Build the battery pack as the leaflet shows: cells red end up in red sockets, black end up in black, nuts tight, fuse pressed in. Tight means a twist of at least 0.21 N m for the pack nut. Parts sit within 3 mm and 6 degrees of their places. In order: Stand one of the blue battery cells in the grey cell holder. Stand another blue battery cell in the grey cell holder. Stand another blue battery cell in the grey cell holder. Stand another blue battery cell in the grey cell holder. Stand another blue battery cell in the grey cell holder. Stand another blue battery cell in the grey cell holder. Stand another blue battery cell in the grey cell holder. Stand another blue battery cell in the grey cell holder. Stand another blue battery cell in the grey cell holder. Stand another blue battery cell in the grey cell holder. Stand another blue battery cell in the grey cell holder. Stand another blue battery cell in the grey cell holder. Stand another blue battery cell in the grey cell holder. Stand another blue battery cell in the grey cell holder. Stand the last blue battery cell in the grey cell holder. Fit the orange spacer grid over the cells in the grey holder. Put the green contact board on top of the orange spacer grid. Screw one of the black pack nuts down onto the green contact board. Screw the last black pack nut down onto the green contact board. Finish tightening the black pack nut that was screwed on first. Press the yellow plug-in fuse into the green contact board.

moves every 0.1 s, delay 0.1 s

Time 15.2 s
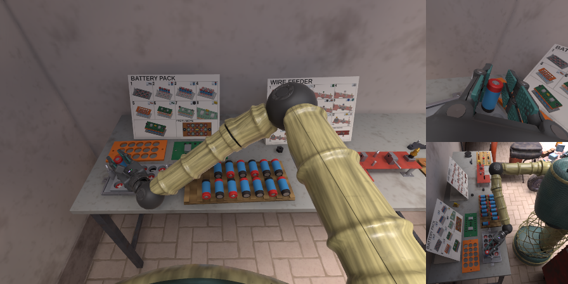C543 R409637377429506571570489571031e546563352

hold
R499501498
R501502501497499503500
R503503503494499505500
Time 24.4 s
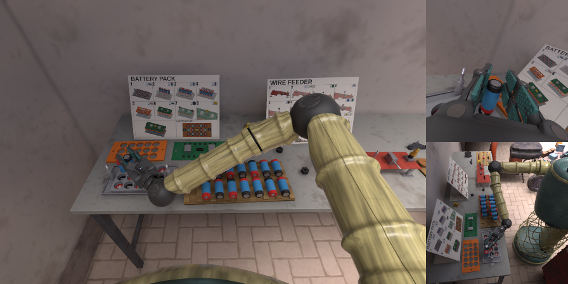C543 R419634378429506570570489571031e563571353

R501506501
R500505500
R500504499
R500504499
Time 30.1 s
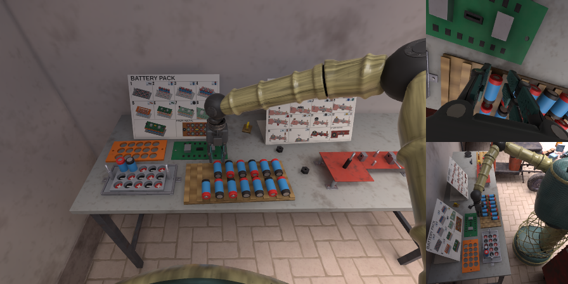C543 R503648391500600495600500504036e595537341

R500512500
R500507500
R500503499
hold
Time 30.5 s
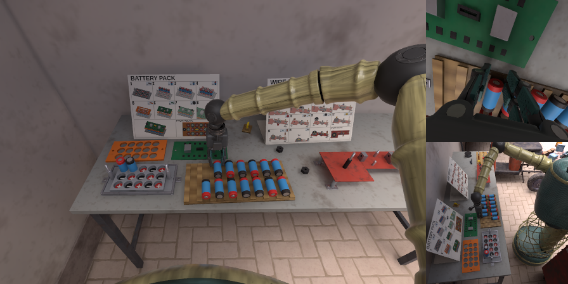C543 R503653391500600495600500504036e595539342

R500500500
R500500500500500500484
hold
hold
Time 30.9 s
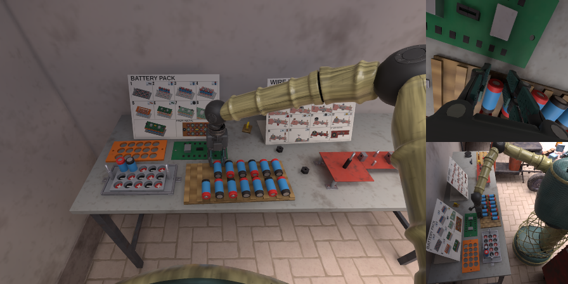C543 R503653391500600495600500504031e595539342

hold
hold
hold
R500478500
R499455500
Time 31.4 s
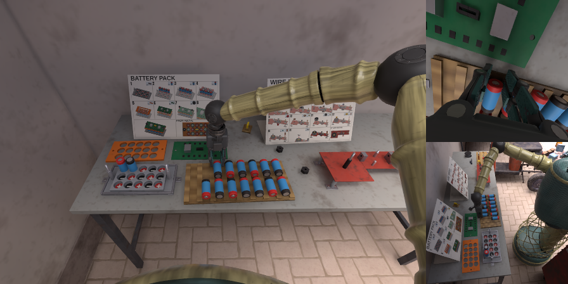C543 R503650391500600495600500504031e595537341

R496438500502500501500
R491436498505498501500
R482440498511495502500
R472449496517492504500
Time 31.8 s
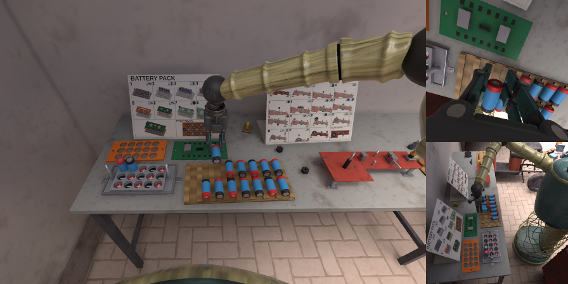C543 R500627391499600501600501506031e597526336

R464465494522489505500
R459480494526487507500e489475490
R456491494527486508500e485481494
R456497493527486508500e475479496
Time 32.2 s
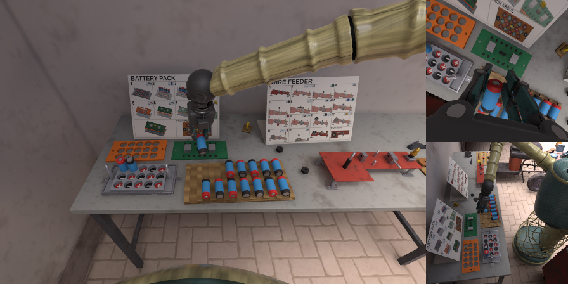C543 R482613389486591539596504527031e592509330

R459499491525487507500e475487500
R461499491523488507500
R462500493522489508500
R461500493522489509500
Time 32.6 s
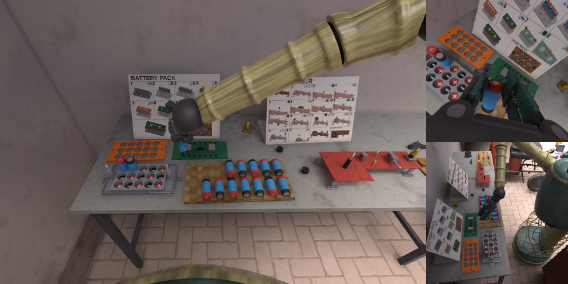C543 R465612386468570564590500544031e584509333

R458500492523488511500
R454499491524488512500
R452500490525488513500
R452505490525487513500
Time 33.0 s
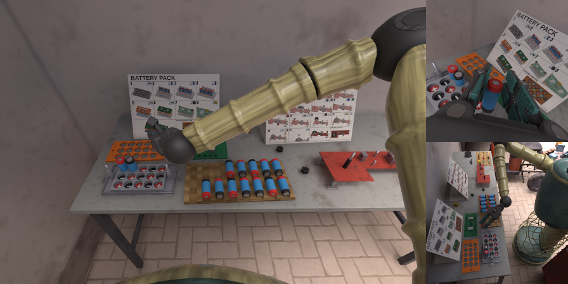C543 R445612382447539576581496558031e581532344

R454511490524487512500e481570521
R464522492519490510500e480565516
R475533493514493508500e485559512
R487537496508496505500
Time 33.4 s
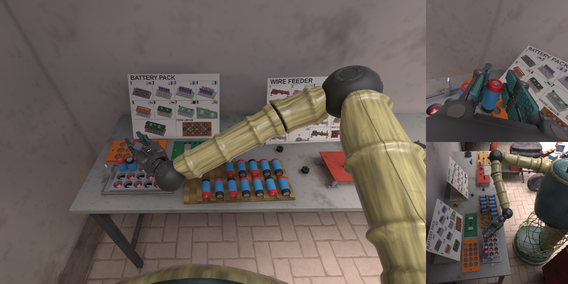C543 R430620379433508574573489568031e573559351

R495537498
R499528499
R500517499
R501507500
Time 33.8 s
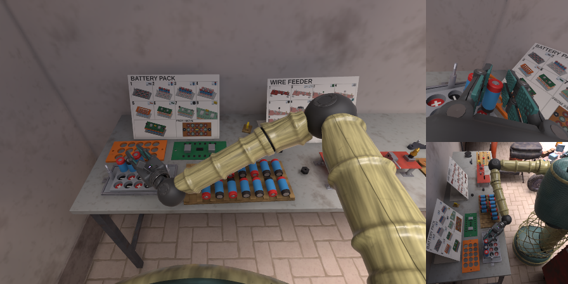C543 R428632378432505573572489568031e571571352

hold
R500500500
hold
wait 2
R500502500
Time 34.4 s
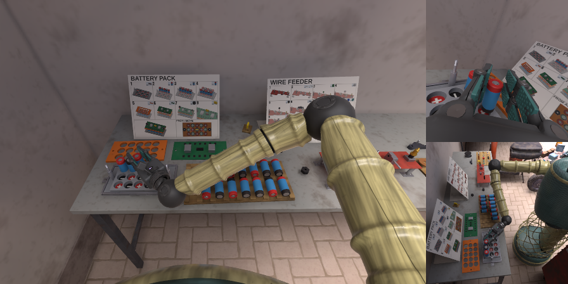C543 R428633378432506573572489568031e571571352

R501505500
R501506500500500501500
R500506500
R500505500
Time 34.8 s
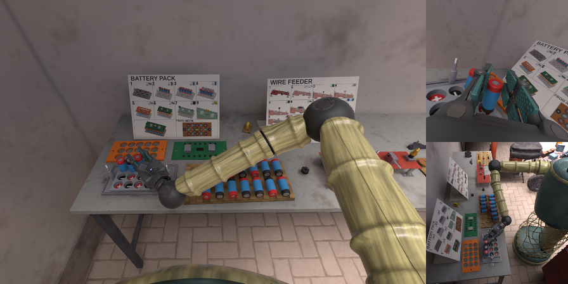C543 R429635378432505573572489568031e572573352

R499503499
R499502498
R498502498
R497502497
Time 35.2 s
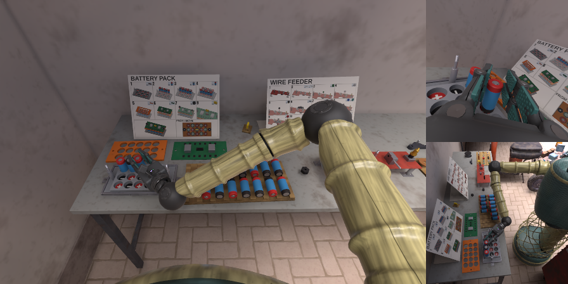C543 R428637378432505573572489568031e571575352

R497501497
hold
R499501499499499501500
R501502501497499503500
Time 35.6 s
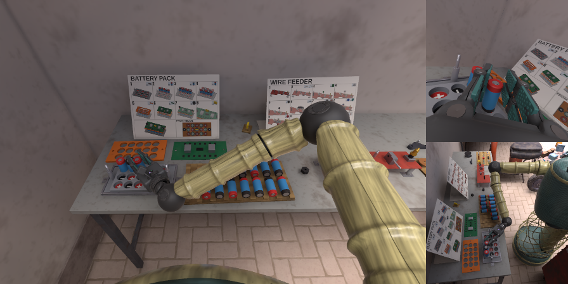C543 R428637377432505573573489568031e570575352

R503502503495499505500
R504502503494500506500e508510498
R504502504495500506500
R502503502497500503500
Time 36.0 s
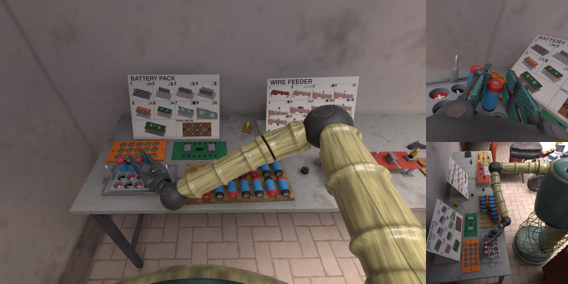C543 R429639379431505572572499569031e574580351

R501504501499500501500
R500503500
R500501500
hold
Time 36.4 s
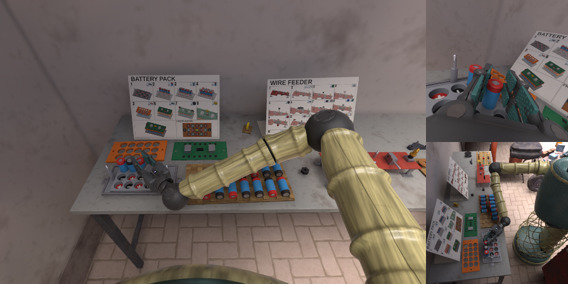C543 R429640379431505572572501569031e575582351

hold
R500501500499500500510
R500501500500500500505
hold
hold
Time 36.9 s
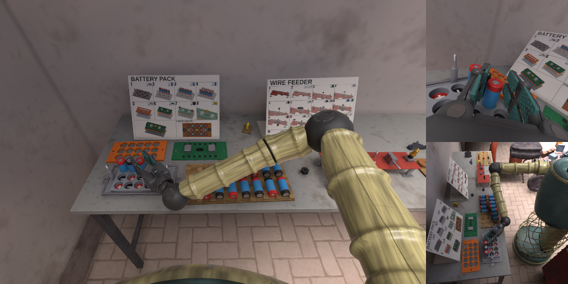C543 R430640379431505572572501569037e575582351

R500499500
hold
R500496500499500500500
R501488500499501499500
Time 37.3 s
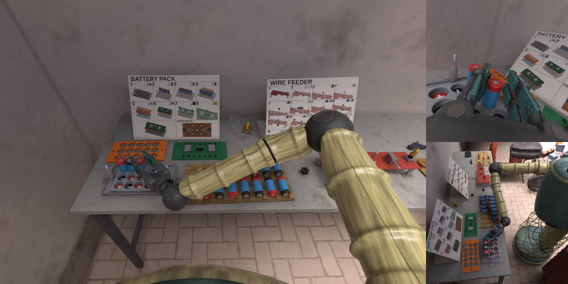C543 R430640379431505572572502569036e575582351

R506476500497502497500
R514464498492504495500
R523462497487507492500e509434495
R530470496483510488500e506423491
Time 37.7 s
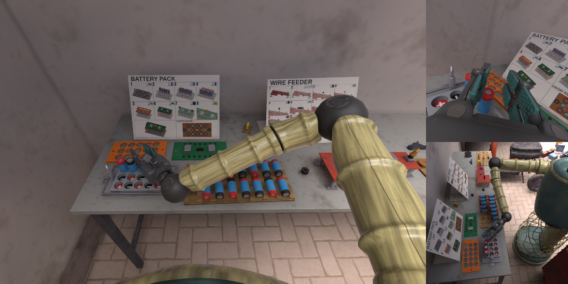C543 R435626379436518575577504564036e579562350

R535482495480512485500e506426487
R540493494477513484500e504431484
R542502493476514484500
R541504493475513484500
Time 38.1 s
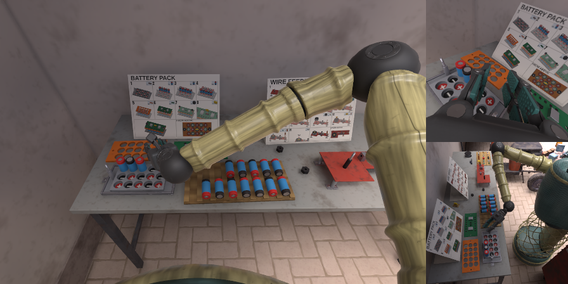C543 R452622376458554573588504548036e581533344

R539504493474512486500
R538502493474512489500
R538502494473512490500
R538501493471512491500e516484488
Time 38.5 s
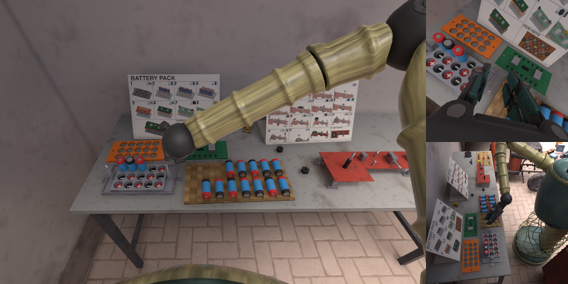C543 R469623373481584551595503531036e584516336

R537501493470512493500e521501494
R537504493470512493500e523513499
R536510493471512493500
R529520493476510494500
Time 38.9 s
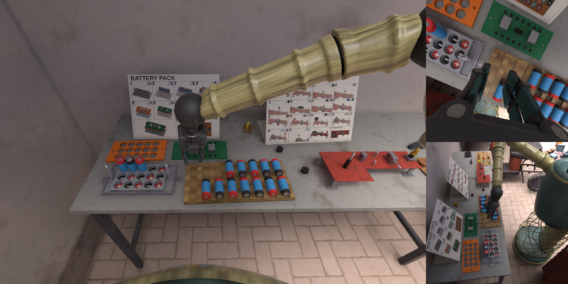C543 R485625369495599513599503512036e594519335

R522528495482507495500
R513535497488504497500
R506534499494502499500
R502525499
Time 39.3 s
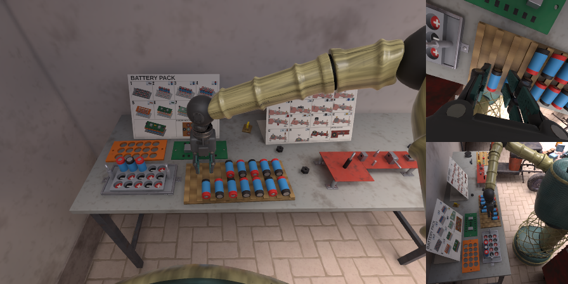C543 R491638368500600495600501505036e596530339

R500515499
R500506499
R500502500
hold
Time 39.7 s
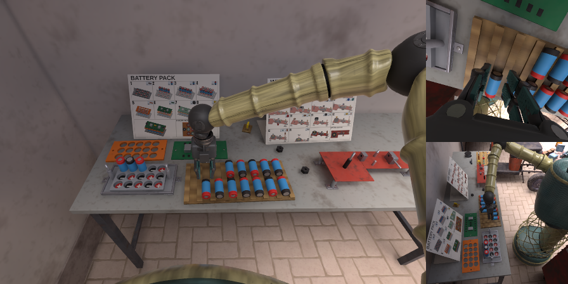C543 R491642368500600495600500505036e595532340

hold
hold
R500505500
R500511500500501500500
R500513500
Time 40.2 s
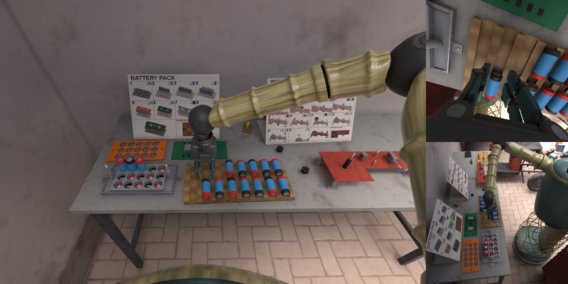C543 R491644368500600495600500504036e595533340

R501513501
R501514501
R500514500
R499512500
